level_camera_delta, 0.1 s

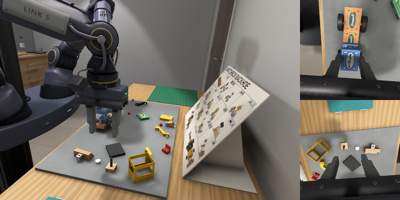R -102 240 405, 0 100 0, -98 -1 21, 51. L -156 281 636, 0 100 0, 98 0 -21, 40. Base. Camera 369, 2 35 94, 100 -7 0

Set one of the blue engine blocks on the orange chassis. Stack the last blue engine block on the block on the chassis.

R500500500500500500500 L500503501500500500498 B500500500
